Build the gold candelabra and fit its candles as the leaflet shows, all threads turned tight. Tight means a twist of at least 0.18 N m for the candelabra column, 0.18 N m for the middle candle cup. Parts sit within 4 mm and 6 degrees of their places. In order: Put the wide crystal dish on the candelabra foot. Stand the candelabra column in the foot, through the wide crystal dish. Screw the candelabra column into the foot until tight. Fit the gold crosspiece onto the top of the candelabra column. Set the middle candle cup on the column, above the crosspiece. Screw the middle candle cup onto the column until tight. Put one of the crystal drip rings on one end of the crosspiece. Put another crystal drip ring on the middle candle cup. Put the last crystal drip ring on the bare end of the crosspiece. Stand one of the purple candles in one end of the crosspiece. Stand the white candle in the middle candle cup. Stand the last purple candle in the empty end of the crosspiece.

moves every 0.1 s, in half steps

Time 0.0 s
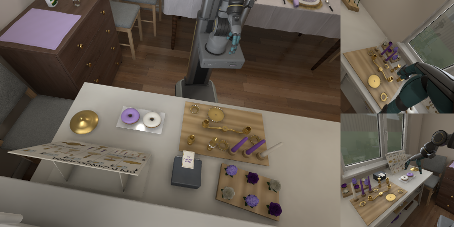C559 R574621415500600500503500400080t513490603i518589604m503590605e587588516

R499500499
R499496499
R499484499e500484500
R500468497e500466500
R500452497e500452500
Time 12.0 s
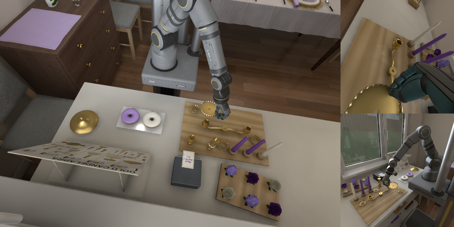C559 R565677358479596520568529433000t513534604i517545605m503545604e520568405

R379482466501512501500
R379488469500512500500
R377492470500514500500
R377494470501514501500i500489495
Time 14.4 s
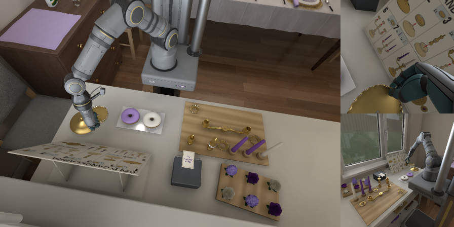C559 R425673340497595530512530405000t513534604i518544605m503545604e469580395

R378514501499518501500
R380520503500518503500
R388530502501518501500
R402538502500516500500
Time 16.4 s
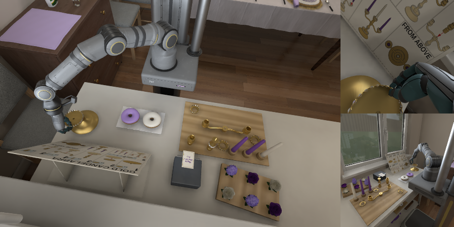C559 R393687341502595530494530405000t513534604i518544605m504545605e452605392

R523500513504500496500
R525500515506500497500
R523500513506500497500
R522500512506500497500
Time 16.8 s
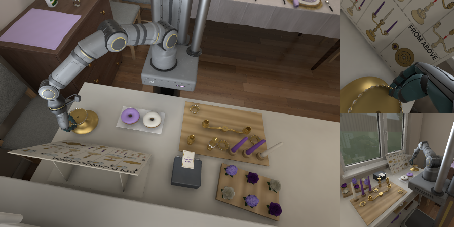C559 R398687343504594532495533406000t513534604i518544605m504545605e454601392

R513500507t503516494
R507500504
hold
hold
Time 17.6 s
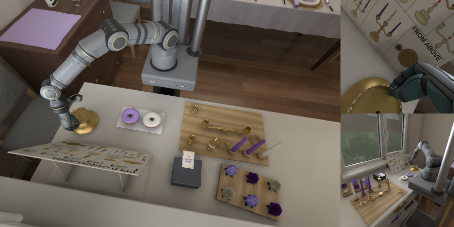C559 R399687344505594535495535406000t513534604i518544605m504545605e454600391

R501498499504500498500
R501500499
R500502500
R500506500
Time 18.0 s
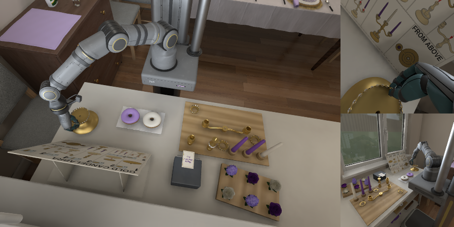C559 R400687344506593536496536407000t513534604i518544605m504545605e454601391

R500508500
R500508500
R500508500
Rt504516493
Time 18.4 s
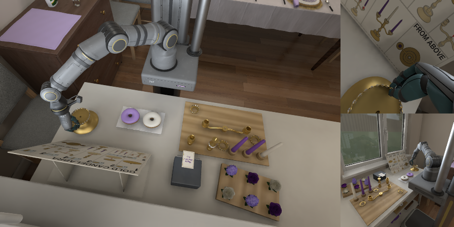C559 R399689344506593536496536407000t513534604i518544605m504545605e454602391

hold
hold
R501504499
R500508500
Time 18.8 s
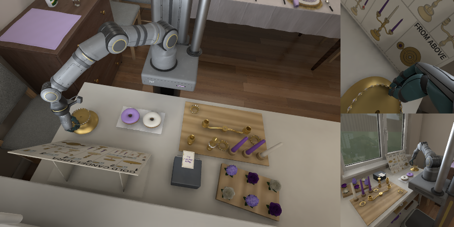C559 R400689344506593536496536407000t513534604i518544605m504545605e454603391

R500510500
R500510500
hold
hold
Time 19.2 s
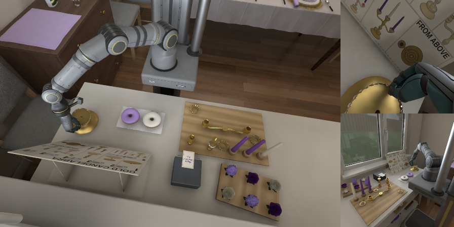C559 R399691344506593536496537407000t514534604i518545605m504545605e453604390

hold
R501506501t503514494i498488494
R500510500
hold
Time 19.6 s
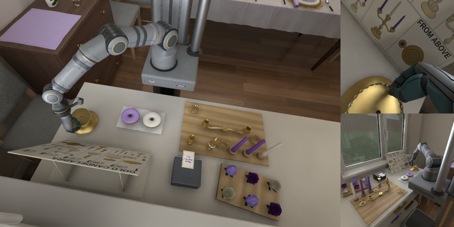C559 R400692344506593536496537407000t514535604i516546605m504545605e453604390

R500504500
Ri502488495
hold
hold
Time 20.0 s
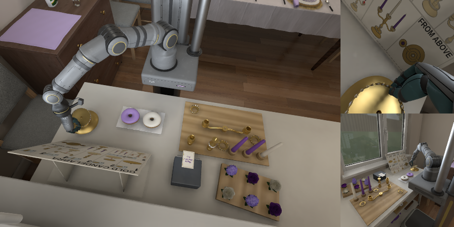C559 R400692344506593537496537407000t514535604i517546605m504545605e453605390

R500504500t502513495
R500508500
hold
R500504500
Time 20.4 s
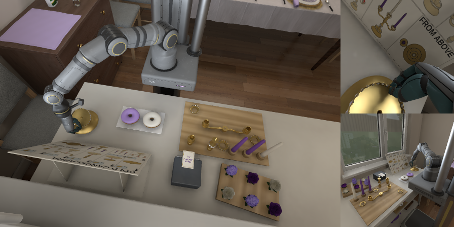C559 R400693344506593537496537407000t514535604i518546605m504545605e453605390

hold
hold
R500494500496500502500e504492498
R500488500493500502500t501512495i499486494
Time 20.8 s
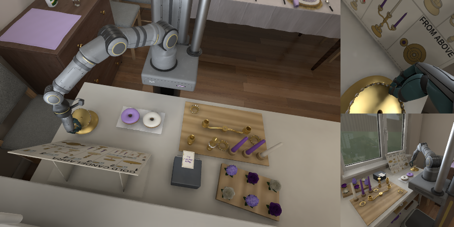C559 R400693344506593536496536407000t514536604i518546605m504545605e453605390

R501482501489500500500
R500482503489500500500
R499484501489500500500
R500488500490502502500
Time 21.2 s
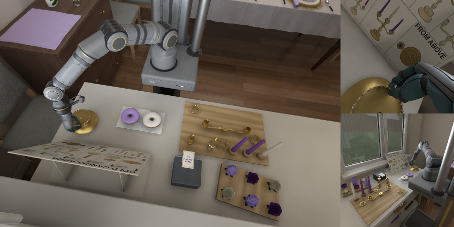C559 R400691344505595529495530405000t514533604i521542604m504545605e453601392

R499490501490502502500t501516494i496491495
R499492501490500502500
R499494501490500502500
R499494501490500502500
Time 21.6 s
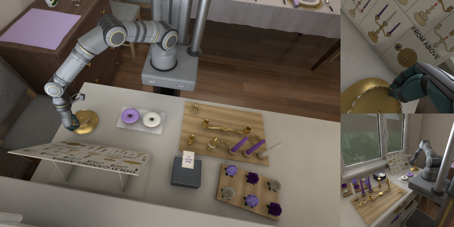C559 R399689345504597523494523403000t513533604i517543604m504545605e453598395

R501494501490500502500t503516493i499491496
R500494503489500503500
R500496503489500503500
R499496501490500502500
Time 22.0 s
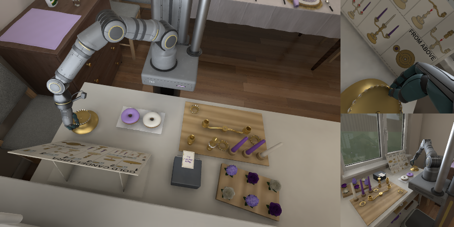C559 R399689345502599516494516401000t513533604i516544604m504545605e452595398

R499494501490500502500
R499494501490500502500
R499494501490500502500
R499496501490500502500
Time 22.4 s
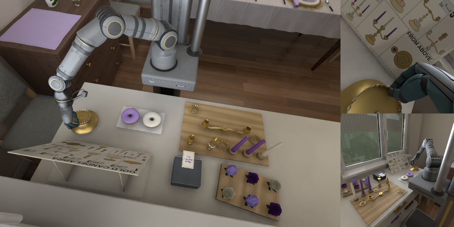C559 R399688345501600509494509401000t513533604i516544604m504544605e451594401

R499496501490500502500
R500496500490500502500
R500496500
hold
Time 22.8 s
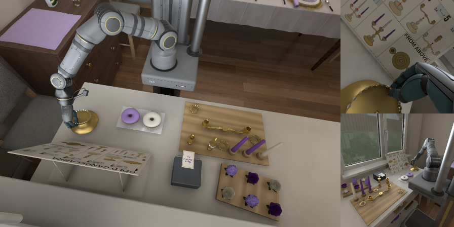C559 R398687345500600503494503400000t513533604i516544604m504544605e450593404

hold
hold
R501502499506500500500
R500506497511500500500
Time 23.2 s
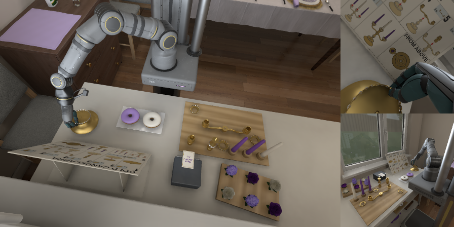C559 R398687345500600504494504400000t513533604i516544604m504544605e450593404

R501508496516500501500
R500506494517500499500
R500506494517500499500
R500506494517500499500
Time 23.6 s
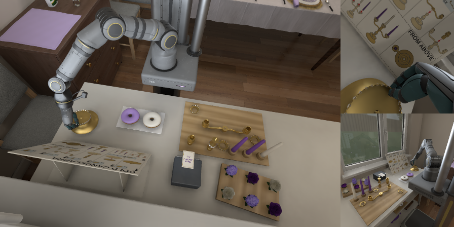C559 R399689345501599514494514401000t513533604i516544604m504544605e452595399

R501508496516500501500
R501510496514500500500
R500512497510500501500
R501514499
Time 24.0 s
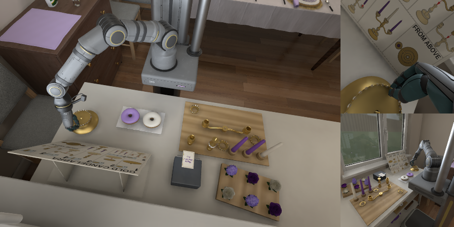C559 R399691344501597523494523403000t513533604i516544604m504544605e453598395

hold
hold
R500500500
hold
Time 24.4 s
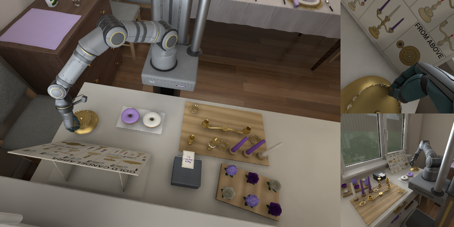C559 R399692344500597524494524403000t513533604i516544604m504544605e453598394

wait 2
Rt502512495i500493497m500499499
Rt501504499i500498499m500499500
Rt500499500i500501500m500501500
R500500500500502500500t500499500i500501500m500501500
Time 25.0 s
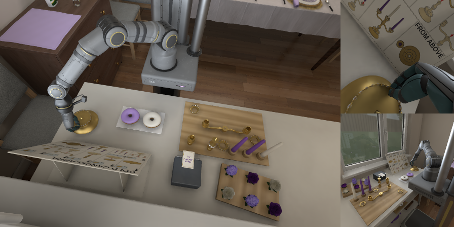C559 R399692344500597524494524403000t513532604i516545605m504545605e453599394

Rt500498500i500502500m500502500
R500496500500500500500t500498500i500502500m500503500
R503476500500498500500t500494500i500506500m500507500
R507454498499496499500t500489500i500512500m500512500
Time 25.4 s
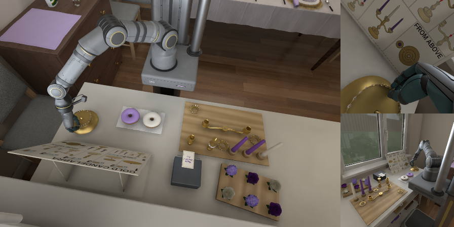C559 R399691345500597524494524403006t513529604i516548604m504548605e453598395

R527440498499492499500t500485500i501517501m500515500
R552438497497488500500t500485500i501516501m500516501
R586442493497484500500m500511500
R610448491497482500500
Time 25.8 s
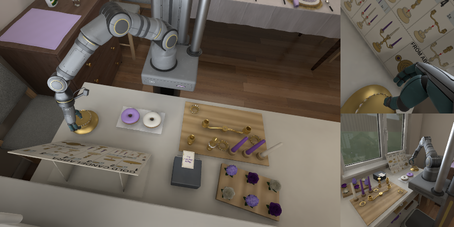C559 R407680344499598522500522402039t512514604i517566605m504566605e459587397

R628456486496480499500
R635462484496480499500
R640468483494478497500
R640472483494478497500
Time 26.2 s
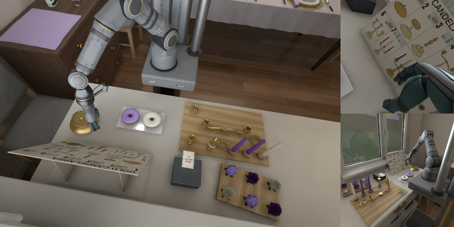C559 R432672341496598518513519403043t512511604i517567605m504568605e471574402

R641476481494478497500
R641478481494480497500
R642480480494480497500
R641482478496482496500
